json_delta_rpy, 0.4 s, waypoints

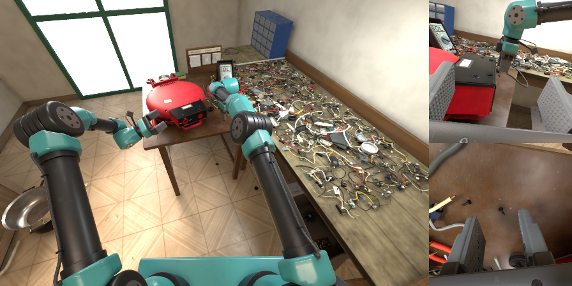R 864 -81 67, 7 2 -100, -56 83 -3, 40. L 717 262 162, 49 -83 26, -86 -50 0, 94. Camera 48 -1 739, 66 -1 -75, -1 -100 0

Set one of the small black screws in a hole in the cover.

{"right": {"position": {"x": 0.1, "y": -3.4, "z": -28.1}, "rotation": {"roll": -1.4, "pitch": 1.2, "yaw": 9.4}}, "left": {"position": {"x": 0.1, "y": 0.0, "z": 0.0}}}
